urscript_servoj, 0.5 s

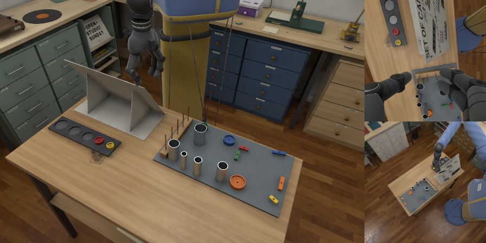R joints 119 63 -123 134 -77 4 36, 537 -368 328, 1 0 -100, -53 85 -1, 56, tips 0 -40 177, 15 38 178, -15 39 178. Torso joints 922. Base. Camera 1317 -473 853, -68 22 -70, 28 96 3
servoj([2.0770, 1.1043, -2.1463, 2.3423, -1.3382, 0.0625, 0.6231])
rq_move(162)
set_thumb([0.000, -0.040, 0.177])
set_index([0.015, 0.038, 0.178])
set_middle([-0.015, 0.039, 0.178])
set_torso([0.922])
set_base([0.000, 0.000, 0.0000])

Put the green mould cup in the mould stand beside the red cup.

servoj([2.0169, 0.8551, -2.0662, 2.3594, -1.2621, 0.0925, 0.9923])
set_base([0.000, 0.000, 0.0002])
